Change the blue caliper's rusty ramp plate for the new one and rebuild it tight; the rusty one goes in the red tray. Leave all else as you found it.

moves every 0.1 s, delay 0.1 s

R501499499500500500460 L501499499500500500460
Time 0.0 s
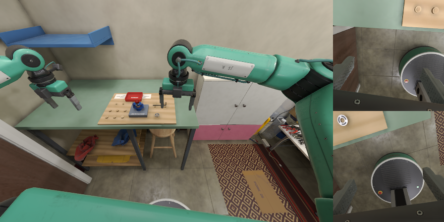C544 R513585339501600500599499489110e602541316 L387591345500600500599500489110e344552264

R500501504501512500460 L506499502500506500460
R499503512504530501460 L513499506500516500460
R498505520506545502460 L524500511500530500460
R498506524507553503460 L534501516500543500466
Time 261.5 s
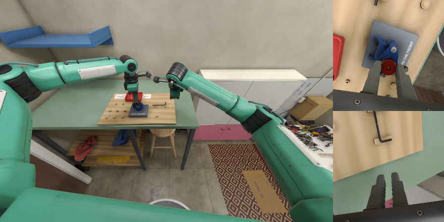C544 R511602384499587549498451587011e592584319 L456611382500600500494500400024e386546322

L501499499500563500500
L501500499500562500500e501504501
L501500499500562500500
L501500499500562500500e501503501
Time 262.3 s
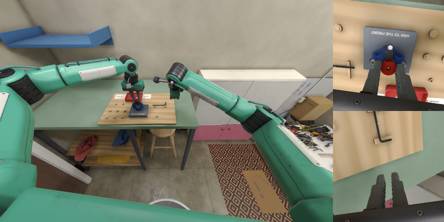C544 R511602384499587549498451587011e592584319 L456611382500600500404500528024e386549322

L501499499500515500500
hold
hold
L501499499501475500510
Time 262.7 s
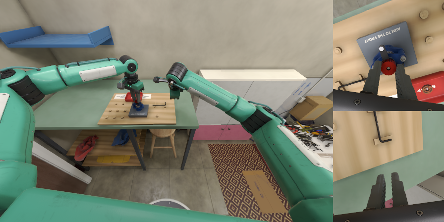C544 R511602384499587549498451587011e592584319 L456611382500600500413500549024e385549322

L501499499501450500508e502497501
L501499499500438500500
L501499499500438500500e504496502
L501499498500438500500
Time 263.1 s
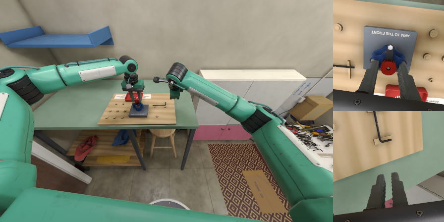C544 R511602384499587549498451587011e592584319 L456611382500600500401500484032e385548322

L501498498500438500500e503495501
L501498499500437500500
L501498499500437500500
L500499499500438500500e502498501
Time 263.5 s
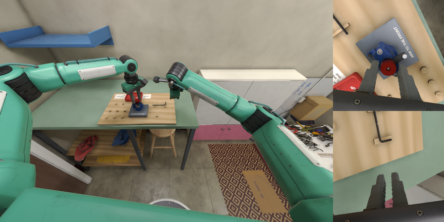C544 R511602384499587549498451587011e592584319 L457610382500600500451500413032e386547322

L500499499500438500500
L501499499500437500500e504495502
L501499499500437500500
L501498499500437500500e503495501
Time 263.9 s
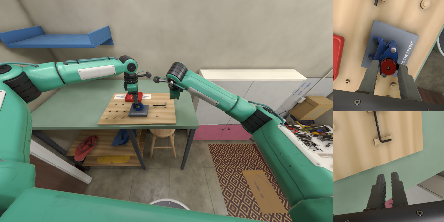C544 R511602384499587549498451587011e592584319 L456611382500600500538500407032e386545322

L501499498500438500500
L501499498500438500500e504496502
L501499499500438500500
L501498499500437500500e504494501
